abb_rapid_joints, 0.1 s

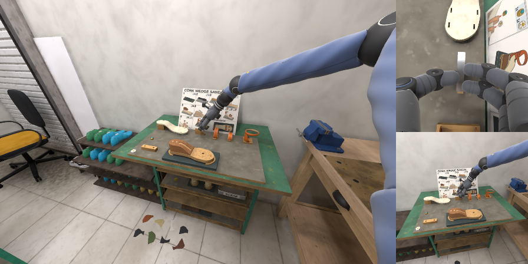R joints 129 37 -140 98 -24 28 -173, 899 -161 66, 25 51 -83, 90 -43 1, 4, tips 0 -16 158, 15 11 160, -15 11 160. Torso joints 513. Base. Head -9 30. Camera 146 -20 474, 85 -14 -50, -16 -99 0
MoveAbsJ [129.4,36.8,-139.7,97.8,-23.9,27.5,-172.6], vmax, fine, tool0;
g_MoveTo 3.9;
Set_thumb [0.0,-15.5,158.5];
Set_index [15.2,10.9,159.9];
Set_middle [-15.2,10.9,160.1];
Set_torso [513.4];
Set_base [0.0,0.0,0.0];
Set_head [-9.4,29.7];

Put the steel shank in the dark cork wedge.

MoveAbsJ [129.6,36.8,-139.7,97.9,-24.0,27.6,-172.5], vmax, fine, tool0;
g_MoveTo 0.0;
Set_thumb [0.0,-13.5,157.3];
Set_index [15.2,8.2,158.6];
Set_middle [-15.2,7.9,158.3];
Set_head [-9.3,29.8];
